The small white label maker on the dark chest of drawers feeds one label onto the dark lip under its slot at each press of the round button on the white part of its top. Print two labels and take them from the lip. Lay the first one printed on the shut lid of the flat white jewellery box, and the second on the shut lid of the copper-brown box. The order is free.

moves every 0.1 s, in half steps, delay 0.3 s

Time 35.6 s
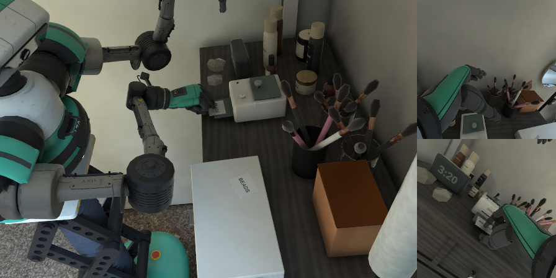C546 R478685449549587510585450518007t515531624i515564625m506544574r490540566l479539560e453647357 L510602453530560426405522479096t515512623i521394624m504394625r487393622l472396602e438656492

R500504500506500474500t500503500e491528504
R498506500506500472500t500504500i500501500e490536500
R498506499506500472500t500503500e488538501
R498506499504500474500t500503500e486538501
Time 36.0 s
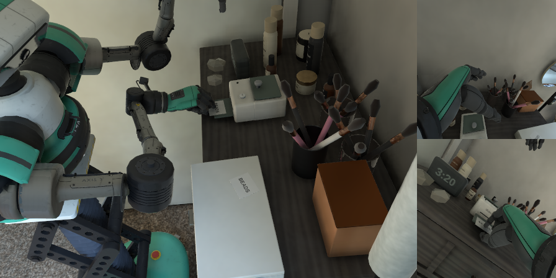C546 R478685449561579512577438515003t515536624i515564625m506544574r490540566l479539560e452651358 L510602453530560426405522479096t515512623i521394624m504394625r487393622l472396602e438656492

R500504500503500479500t500503500i500501500e487532499
R500498500503498487500t500503500
R500490500t500500499i500499500
R504478499500496500500t500504498i500494499m500500499r500500499l500500498
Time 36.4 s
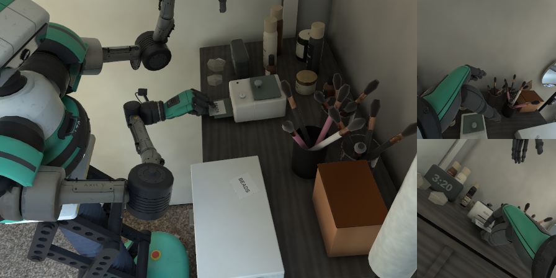C546 R479686449575565515564424513000t515540624i515565625m506544574r490540566l479539560e449659358 L510602453530560426405522479096t515512623i521394624m504394625r487393622l472396602e438656492

R504470499500492500500t500501500i500497500m499500500r500500501l501500500
R503462497500490500500i500497500r500500501
R504458499500490500500i500498501m500500501r500500501l500500501
R506458499500490500500i500497501
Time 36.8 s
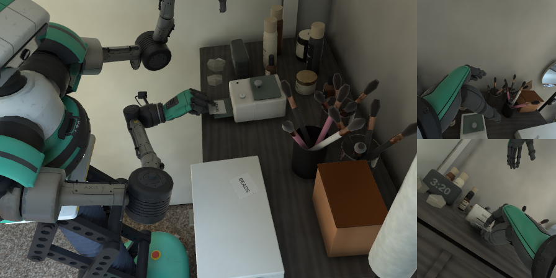C546 R479682450576562517560422514000t515543623i515562625m506544574r490540565l479539559e450657356 L510602453530560426405522479096t515512623i521394624m504394625r487393622l472396602e438656492

R504466499500492500500i500496500e509476484
R502480500500496500500i501494500
Ri501494500
Ri501495500
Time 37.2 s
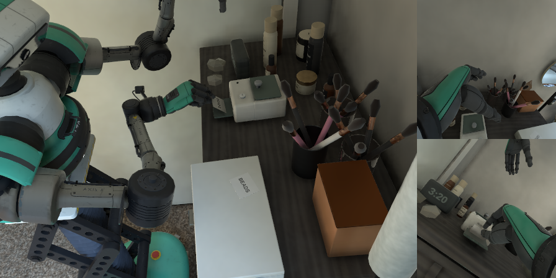C546 R480675450575562523559422518000t515543624i516560626m506544574r490540566l479539560e452654353 L510602453530560426405522479096t515512623i521394624m504394625r487393622l472396602e438656492

Rt500503499i501496498
R498500499500500502500t500505499i501495498m500500499r500500499l501500499
R496506499498502509500t500501499i500498498
R492514500495506515500t500495500i499504500
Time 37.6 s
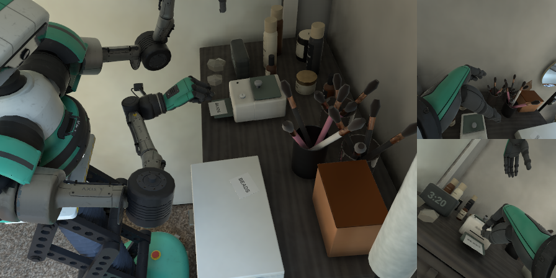C546 R480672450575562524559422519000t515542624i516555626m506544574r490540566l478539560e452652352 L510602453530560426405522479096t515512623i521394624m504394625r487393622l472396602e438656492

R488518501494510520500t500491500i499507500m500500501r500500501
R488522501493512524500t500491500i499506500m500500501r500500501l500500501
R492524502493510524500
R496524501495508522500
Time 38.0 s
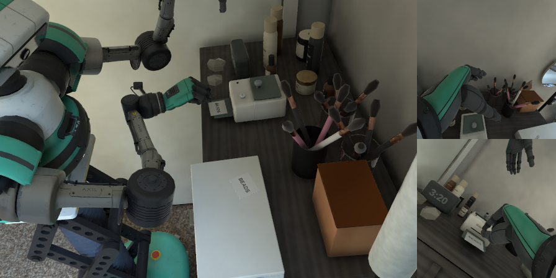C546 R479674449571567521564426519000t515541624i516555625m506544574r490540565l479539559e452653352 L510602453530560426405522479096t515512623i521394624m504394625r487393622l472396602e438656492

R500520500498508517500
R500514500498506511500e498502511
R500506500497502505500
hold
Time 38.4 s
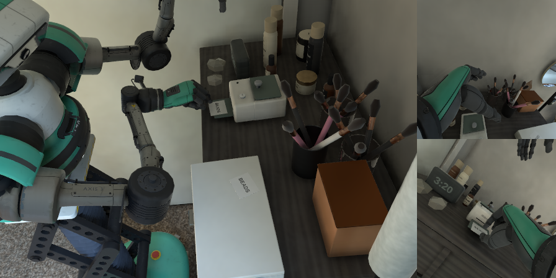C546 R477680450560579513577439517004t515533624i516560625m506544575r490540566l479539560e450657356 L509602453530560426405522479096t515512623i521394624m504394625r487393622l472396602e438656492

hold
R500500500
R504502499
R506504501
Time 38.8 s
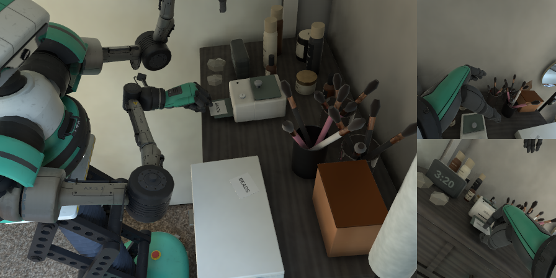C546 R477682449556582510581443516004t515533624i516560625m506544575r490540566l479539560e450657357 L510602453530560426405522479096t515512623i521394624m504394625r487393622l472396602e438656492

R508506500
R508506500
R508504500
R506504501
R506506501
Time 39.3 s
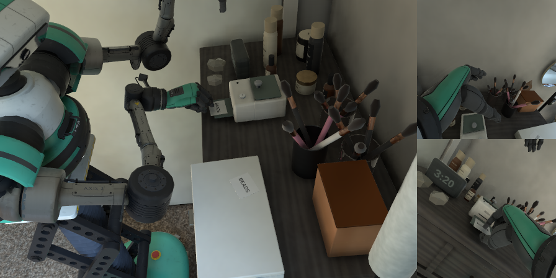C546 R478683450556582510581443516004t515533624i516560625m506544575r490540566l479539560e450657357 L510602453530560426405522479096t515512623i521394624m504394625r487393622l472396602e438656492

R506506501
R504504499
R504504499
R502504500
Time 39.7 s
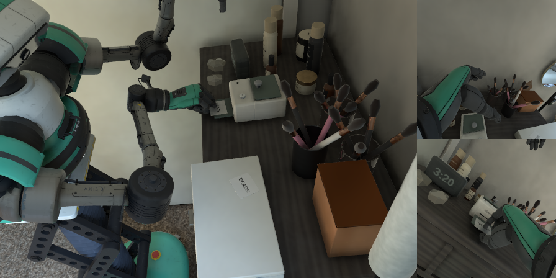C546 R480684450556582510581443516004t515533624i516560625m506544575r490540566l479539560e450657357 L510602453530560426405522479096t515512623i521394624m504394625r487393622l472396602e438656492

R500498500t500500501
hold
R500500500i500499500
hold
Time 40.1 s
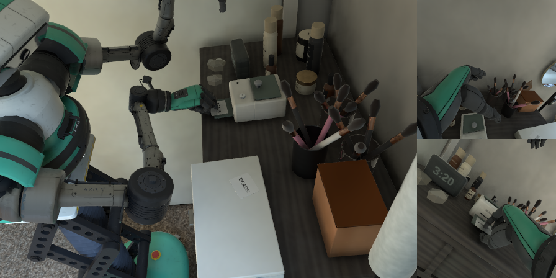C546 R480685450556582511581443516004t515533624i515561625m506544575r490540566l479539560e450658357 L509602453530560426405522479096t515512623i521394624m504394625r487393622l472396602e438656492

hold
hold
R496500501t499499500
R494500499
R492500500
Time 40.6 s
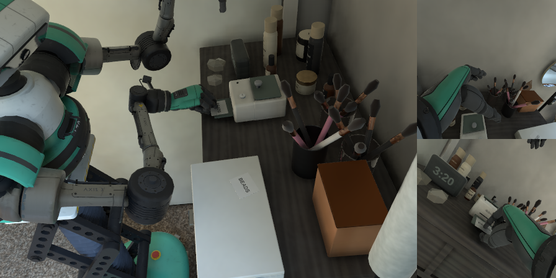C546 R480685450556582511581443516004t515534625i515561626m506544575r490540566l479539560e450658357 L509602453530560426405522479096t515512623i521394624m504394625r487393622l472396602e438656492

R491500498i500499500
R494500499t500498500
hold
hold
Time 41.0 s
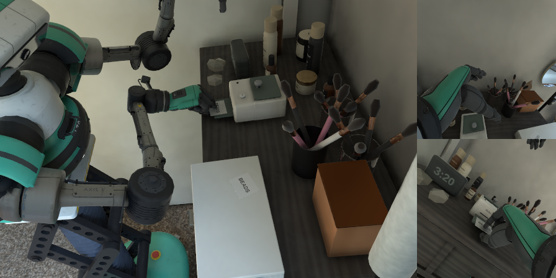C546 R479685450556582511581443516004t515534624i515561626m506544575r490540566l479539560e450658357 L510602453530560426405522479096t515512623i521394624m504394625r487393622l472396602e438656492

R498500500501500496500i500498499
R498500500502500491500
R502500500503500493500
R508500500
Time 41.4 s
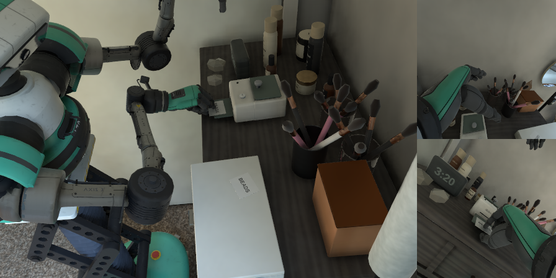C546 R478684450557581511580442516004t515533624i515561626m506544575r490540566l479539560e450658357 L510602453530560426405522479096t515512623i521394624m504394625r487393622l472396602e438656492

Rt501499500i500501500
hold
hold
hold
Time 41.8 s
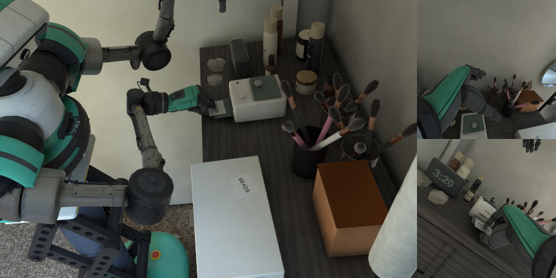C546 R479684450560579512578439515004t515533624i516560625m506544575r490540566l479539560e450658357 L509602453530560426405522479096t515512623i521394624m504394625r487393622l472396602e438656492

R500500500501500494500t500501501i500499501
R498502500503500485500t500504501i500497501
R496504501504500481500i500496500
R498506499505500476500t500506500i501494500
R498506499504500474500t500506499i500499499
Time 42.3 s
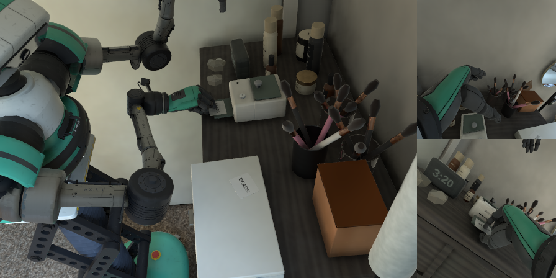C546 R479684450561578512577438515004t515533624i516560625m506544575r490540566l479539560e450658357 L510602453530560426405522479096t515512623i521394624m504394625r487393622l472396602e438656492

R498506500505500476500t500506499
R500502500503500487500i501493498m500500499r500500499l500500499e494516499
R502498500t501507498i502488497m500500497r500500497l500500498
R502496500500498500500t500507497i502486496l501500497
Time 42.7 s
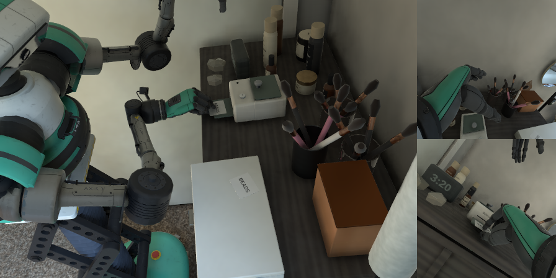C546 R479685450575565514564424512000t515539625i516558626m506544575r490540566l479539560e449660358 L509602453530560426405522479096t515512623i521394624m504394625r487393622l472396602e438656492

R502492500t501510496i503486495m500500497r500500497
R501490498500498500500t501512496m500500497r500500497l501501497
R502486500500496500500m500500497r500500497
R502482500500494500500t500510497m500500497r500500497l500500498
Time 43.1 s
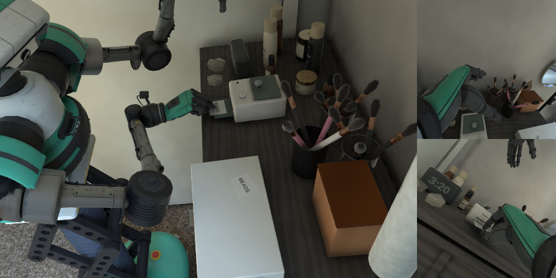C546 R480684450577562516561421512000t515540624i516555626m506544572r490540564l479539558e449661357 L510602453530560426405522479096t515512623i521394624m504394625r487393622l472396602e438656492

R500476500500494500500i501487495m500500497r500500497l500500498
R502470500500492500500
R504464499500492500500m500500497r500501497l500501498
R504462499500492500500
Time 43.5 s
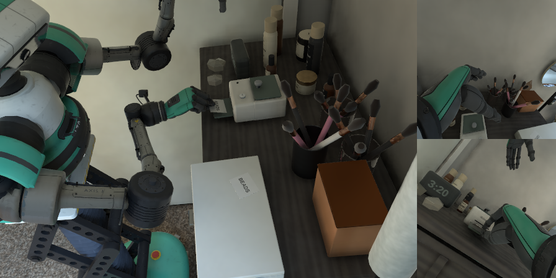C546 R480681450577562518560421513000t516543624i518554626m506544569r490540561l479540555e449660356 L510602453530560426405522479096t515512623i521394624m504394625r487393622l472396602e438656492

R504466499500492500500t501508497i501489496m500500497l500501498
R502478500500494500500
Rt502508497m500501498r499501499l500501499
hold
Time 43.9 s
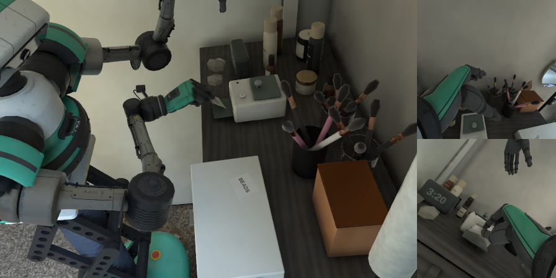C546 R481673450575562523559421518000t515543624i517553625m506544565r490541557l479541552e451656351 L510602453530560426405522479096t515512623i521394624m504394625r487393622l472396602e438656492

hold
R503484479501500496500t502509497r500502499
R506466455502502491500
R509454434504502489500e506474439
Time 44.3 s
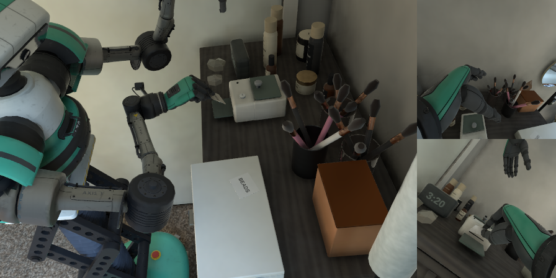C546 R481672450575562524559421519000t515542624i516553625m506545563r490542556l478542551e452655351 L510602453530560426405522479096t515512623i521394624m504394625r487393622l472396602e438656492

R512452417503502487500e502468421
R517466406503504487500e494474411
R522482400504506489500e485482407
R524490400502506491500e476484403
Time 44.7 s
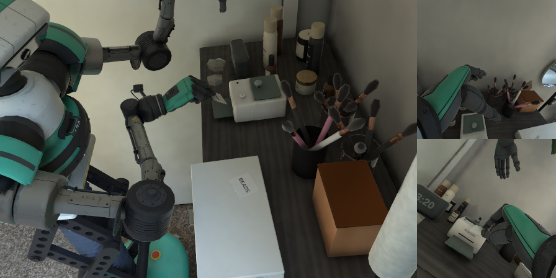C546 R482665442578557524555418517000t515542624i516553625m506545563r490543556l478542551e452652343 L510602453530560426405522479096t515512623i521394624m504394625r487393622l472396602e438656492

R527490402503506493500e469480400
R530486401501506496500e459478405
R533484402e452472408
R535480404500504500500e445470412
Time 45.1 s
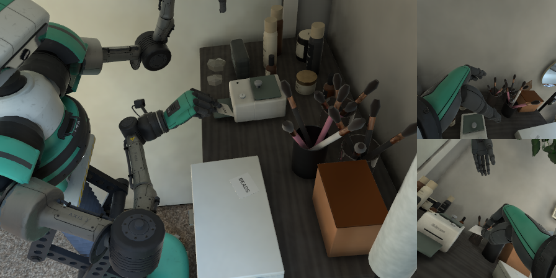C546 R487660420583550523548413513000t515542624i516553625m506545563r490543556l478542551e449648322 L510602453530560426405522479096t515512623i521394624m504394625r487393622l472396602e438656492

R536478406500506500500e440472417
R538476405499506502500e436468429
R538476405e429468432
R540476407500504502500
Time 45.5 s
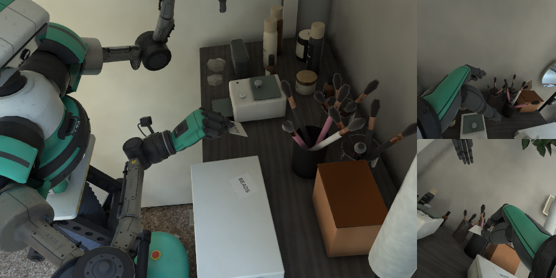C546 R494656399585548521547412511000t515542624i516553625m506545563r490543556l478542551e439642301 L510602453530560426405522479096t515512623i521394624m504394625r487393622l472396602e438656492

R540474407500504502500
R540474407499504502500
R542476408499504502500
R550478413499506502500
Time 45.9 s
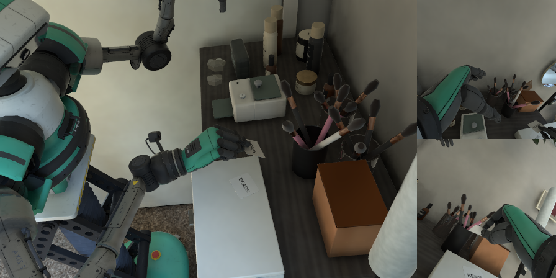C546 R504650376585550517549413509000t515542624i516553625m506545563r490543556l478542551e420635284 L510602453530560426405522479096t515512623i521394624m504394625r487393622l472396602e438656492

R561478418499506502500
R576482437500506502500e507488503
R589490457500506502500t503509497e534490515
R598496481500506502500e558494528
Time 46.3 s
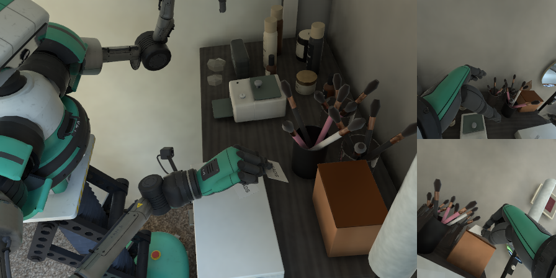C546 R514646356585552514551414508000t515542624i516553625m506545563r490543556l478542551e410632279 L509602453530560426405522479096t515512623i521394624m504394625r487393622l472396602e438656492

R602504499500506502500e573498541
R601514510500506500500e574504546
R591524510500506500500e569510550
R560534509
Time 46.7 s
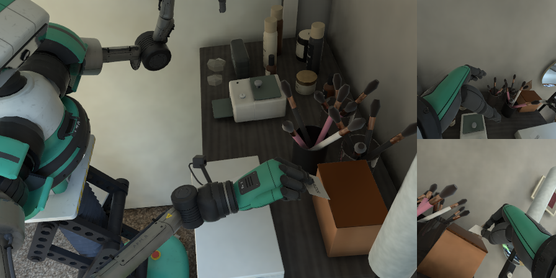C546 R534644348584553511553415506000t516542624i516553625m506545563r490543556l478542551e421631284 L509602453530560426405522479096t515512623i521394624m504394625r487393622l472396602e438656492

R528532506
R509528504500502500500
R503516503
hold
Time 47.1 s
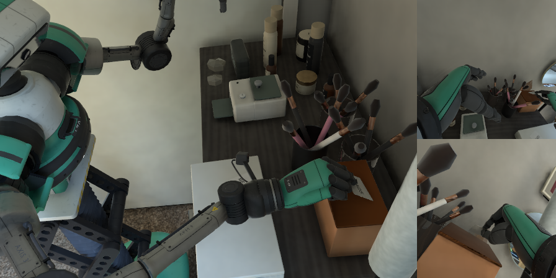C546 R550648349584553508553415504000t516542624i516553625m506545563r490543556l478542551e430633291 L510602453530560426405522479096t515512623i521394624m504394625r487393622l472396602e438656492

hold
hold
R500498500t501504498i501495498
R498496499t499500500i500499500
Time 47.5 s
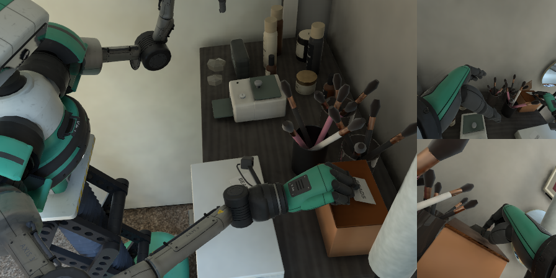C546 R551652349584553508553415504000t516542624i516553625m506545563r490543556l478542551e432635293 L509602453530560426405522479096t515512623i521394624m504394625r487393622l472396602e438656492

R496492499t500499500i500501500
R492488500t500499500i500502500
R485486499t501498500i500502500
R477486499t501497500i500503500
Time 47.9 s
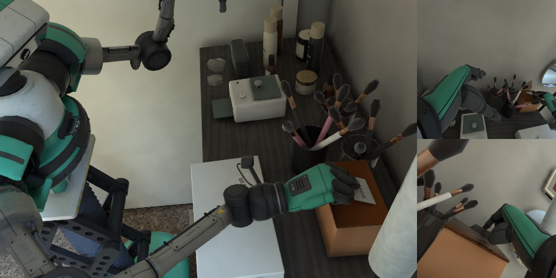C546 R551652349584553508553415504000t515541624i516554626m506545563r490543556l478542551e432634292 L510602453530560426405522479096t515512623i521394624m504394625r487393622l472396602e438656492

R464482494499500502500t500491500i499508500m500499504r500498503l501498502
R449478491499500504500t499486500i498513500r500499503l501497503
R434474489499500506500t499482500i499517500m500499508r500498506l500498505e453476466
R424470489500500508500t499481500i499518500m500500505r500499503
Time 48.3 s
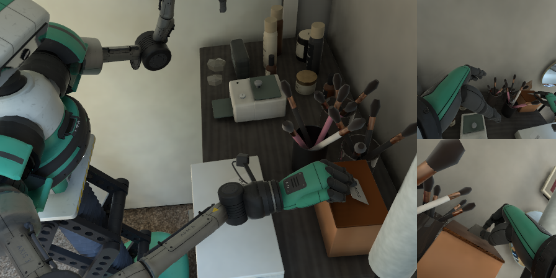C546 R548650349584553507553415504000t516539624i516556625m506545563r490543556l478542551e430634291 L510602453530560426405522479096t515512623i521394624m504394625r487393622l472396602e438656492

R419468488498500509500t500481500i500518500m500501504l500500503
R421468487498500509500t500485500i500514500m500500504r500500502
R436474488500500508500l501500502
R453480492r500500502
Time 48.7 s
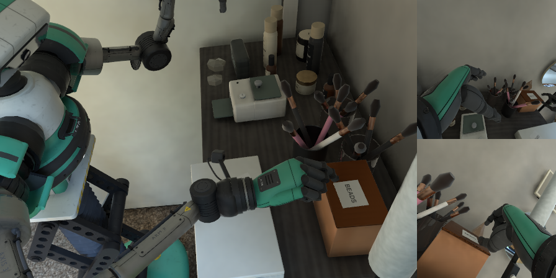C546 R534644347582557507557418504023t515521624i515574626m506544570r490541561l478539556e420630284 L510602453530560426405522479096t515512623i521394624m504394625r487393622l472396602e438656492

R477490497r500500502l501500502
R494498499r500500502
Rl500500501
Rr500499501
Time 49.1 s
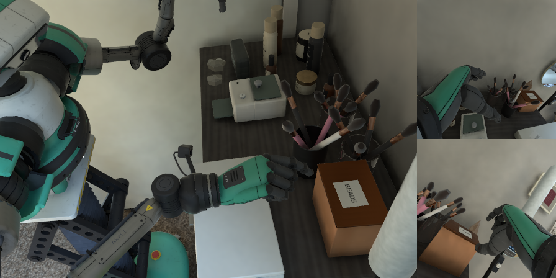C546 R519639345579561507561421505045t515506624i515588626m506544574r490541563l479539558e408629278 L509602453530560426405522479096t515512623i521394624m504394625r487393622l472396602e438656492

Rr500499501
hold
hold
hold
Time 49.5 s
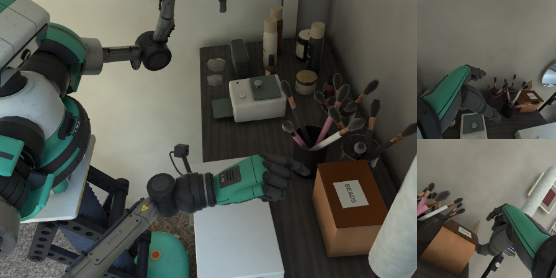C546 R519639344579561507561421505045t515506624i515588626m506544574r490541565l479539559e408629278 L510602453530560426405522479096t515512623i521394624m504394625r487393622l472396602e438656492

hold
hold
hold
hold
